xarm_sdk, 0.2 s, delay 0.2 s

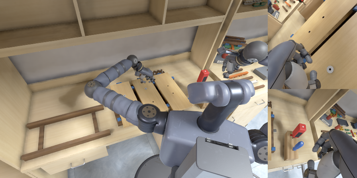R 359 -81 1135, 0 0 -100, 100 0 0, 10, tips 18 29 106, 18 65 108, 6 43 74, -10 40 66, -22 39 59. L 469 312 862, 1 0 -100, -40 92 0, 9, tips 17 -30 105, 18 -64 107, 7 -43 71, -10 -41 64, -22 -39 58. Base. Camera -314 183 1624, 66 19 -72, 28 -96 1
right.set_servo_cartesian([359.4, -81.5, 1135.3, 179.8, -0.2, 90.0])
right.set_gripper_position(90)
right.move_thumb(17.5, 29.1, 106.3)
right.move_index(17.7, 65.2, 107.8)
right.move_middle(6.2, 43.3, 74.2)
right.move_ring(-9.8, 39.9, 66.1)
right.move_little(-21.7, 39.1, 59.4)
left.set_servo_cartesian([469.0, 312.2, 862.1, -179.8, 0.3, -156.4])
left.set_gripper_position(79)
left.move_thumb(17.5, -29.9, 105.3)
left.move_index(17.7, -64.0, 106.6)
left.move_middle(6.7, -43.4, 71.4)
left.move_ring(-9.7, -40.6, 63.7)
left.move_little(-21.7, -39.1, 57.8)
base.move(0.0, 0.0, 0.0)

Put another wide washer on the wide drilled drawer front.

right.set_servo_cartesian([359.9, -81.6, 1135.3, 179.9, -0.2, 90.0])
right.set_gripper_position(88)
right.move_thumb(17.5, 29.2, 106.3)
right.move_index(17.7, 65.3, 107.8)
right.move_middle(6.1, 43.3, 74.3)
right.move_ring(-9.9, 39.8, 66.0)
right.move_little(-21.2, 39.0, 59.0)
left.set_servo_cartesian([573.5, 313.1, 862.7, -179.8, -0.1, -144.6])
left.set_gripper_position(88)
left.move_thumb(17.3, -29.8, 106.0)
left.move_index(17.7, -65.0, 107.8)
left.move_middle(6.7, -43.5, 74.4)
left.move_ring(-10.2, -40.1, 65.0)
left.move_little(-20.7, -39.0, 58.9)
